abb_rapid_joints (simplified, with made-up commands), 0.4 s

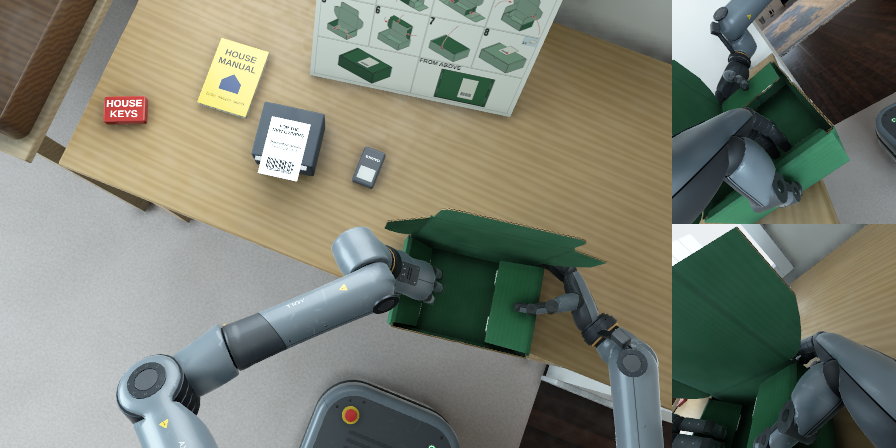R joints 13 24 -22 84 89 -43 24, 571 -46 829, -15 96 -23, 96 9 -26, 96, tips 17 -9 122, 29 106 123, 6 107 124, -18 107 121. L joints 22 54 -43 108 80 -56 -45, 476 150 805, -1 0 -100, -15 99 0, 41, tips 17 -20 123, 26 -77 125, 6 -79 125, -15 -77 121. Torso joints 688. Base. Camera 378 253 1888, 15 6 -99, 37 -93 0
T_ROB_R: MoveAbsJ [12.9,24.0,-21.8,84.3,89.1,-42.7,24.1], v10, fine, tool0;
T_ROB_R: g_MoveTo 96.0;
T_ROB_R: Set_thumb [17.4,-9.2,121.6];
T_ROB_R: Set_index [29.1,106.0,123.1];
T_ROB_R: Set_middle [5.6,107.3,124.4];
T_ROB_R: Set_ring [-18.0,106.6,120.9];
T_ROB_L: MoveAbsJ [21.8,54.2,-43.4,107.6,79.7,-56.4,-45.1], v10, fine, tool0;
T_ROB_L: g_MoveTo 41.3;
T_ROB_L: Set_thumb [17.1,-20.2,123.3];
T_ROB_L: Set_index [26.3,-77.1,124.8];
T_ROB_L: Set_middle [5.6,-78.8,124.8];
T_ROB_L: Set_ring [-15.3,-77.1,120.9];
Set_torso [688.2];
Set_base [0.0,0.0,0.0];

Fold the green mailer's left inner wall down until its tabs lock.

T_ROB_R: MoveAbsJ [12.9,23.9,-21.7,84.0,89.2,-42.7,23.5], v10, fine, tool0;
T_ROB_R: Set_thumb [15.2,-8.2,121.6];
T_ROB_R: Set_index [29.1,106.9,123.8];
T_ROB_R: Set_middle [5.6,106.3,125.0];
T_ROB_R: Set_ring [-17.8,106.4,121.2];
T_ROB_L: MoveAbsJ [21.5,54.6,-42.9,107.3,80.2,-56.3,-45.4], v20, fine, tool0;
T_ROB_L: g_MoveTo 19.9;
T_ROB_L: Set_thumb [17.7,-34.4,120.7];
T_ROB_L: Set_index [25.1,-66.7,123.4];
T_ROB_L: Set_middle [5.6,-73.3,123.6];
T_ROB_L: Set_ring [-15.2,-74.0,120.9];
